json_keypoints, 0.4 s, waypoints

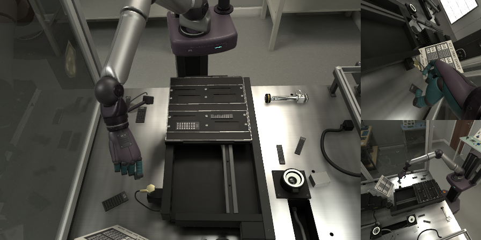R 710 -282 960, 7 -18 -98, 93 37 0, 28, tips 16 17 107, 16 77 107, 6 43 74, -10 40 66, -22 39 59. Base. Camera 1159 -148 1706, -63 3 -78, 12 99 -6
{"arm": {"points": [701.8, -260.0, 1078.1, 687.9, -291.0, 960.5, 732.9, -273.3, 960.4], "thumb": [15.8, 16.9, 106.8], "index": [16.2, 77.0, 107.1], "middle": [6.5, 43.4, 73.8], "ring": [-9.7, 40.4, 66.2], "little": [-21.6, 39.4, 59.4]}, "base": [0.0, 0.0, 0.000]}

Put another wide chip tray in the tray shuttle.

{"arm": {"points": [741.4, -327.5, 1017.3, 727.7, -358.5, 899.6, 773.0, -341.1, 899.8], "thumb": [15.8, 16.7, 106.7], "index": [16.2, 77.2, 107.2], "middle": [6.4, 43.6, 73.3], "ring": [-9.7, 40.4, 66.3], "little": [-21.4, 39.3, 58.7]}, "base": [0.5, -0.6, 0.001]}
